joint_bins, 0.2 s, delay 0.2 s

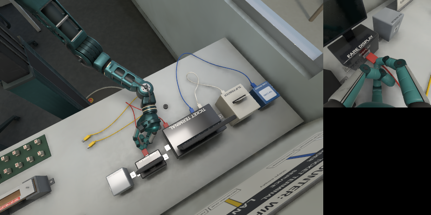R joints 59 20 53 -93 -45 -120, 162 -518 47, -61 -53 -59, -32 84 -43, 15, tips 0 29 106, 5 3 147, -11 7 156. Torso joints 735. Base. Camera 202 -677 798, 15 34 -93, 87 -49 -5

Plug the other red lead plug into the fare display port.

129 131 123 126 129 130 1 128 128 128 128 128 128 128 128 128 128 128 128 128
